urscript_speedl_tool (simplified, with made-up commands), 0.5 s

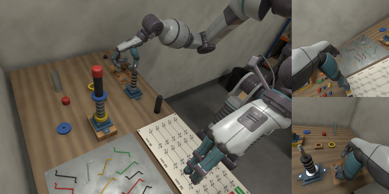R -47 576 795, -2 94 -34, -100 -2 2, 19, tips 24 31 133, 25 86 136, 9 54 93. L 203 389 220, 0 100 0, 84 0 55, 119, tips 21 13 152, 30 -130 154, 6 -130 154. Base. Camera 644, 8 69 72, 99 -11 0

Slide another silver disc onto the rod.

right: speedl(in_tool([-0.066, 0.021, 0.012, -0.26, -0.01, 0.64]), a=5)
right: rq_move(213)
right: set_thumb([0.000, 0.000, 0.000])
right: set_index([0.000, 0.000, 0.000])
right: set_middle([0.000, 0.000, 0.000])
left: speedl(in_tool([0.000, 0.000, 0.000, 0.00, 0.00, 0.00]), a=5)
left: rq_move(0)
left: set_thumb([0.000, 0.000, 0.000])
left: set_index([0.000, 0.000, 0.000])
left: set_middle([0.000, 0.000, 0.000])
set_base([0.000, 0.000, 0.000])
